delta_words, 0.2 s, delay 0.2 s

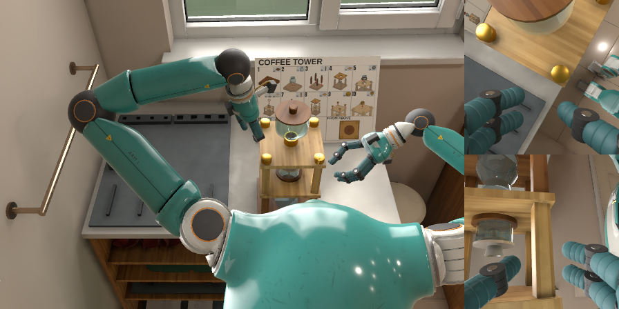R 250 927 795, -83 53 -16, 19 1 -98, 36, tips 0 -27 145, 12 26 147, -12 26 147. L 22 773 789, 17 96 20, 42 11 -90, 29, tips 0 23 144, 12 -23 146, -12 -23 146. Base. Camera 1971, -3 74 68, 100 4 0

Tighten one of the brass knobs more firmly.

R right 0 open 1t500500500i500501500m500501500 L right 27 down 7 near 23 tipaway 1 cw 17 tipleft 3 open 6t500504501i500497501m500499500 B500500500
